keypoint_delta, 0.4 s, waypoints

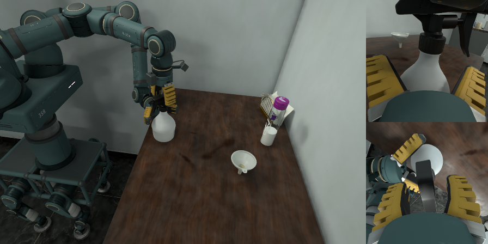R -56 453 688, 0 100 -1, 63 -1 -78, 57. L -56 540 688, 55 -5 -83, -83 0 -55, 87. Camera 642, 2 64 77, 100 -4 0

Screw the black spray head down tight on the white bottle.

R492467498503501508507499499 L483501525496504498503504503
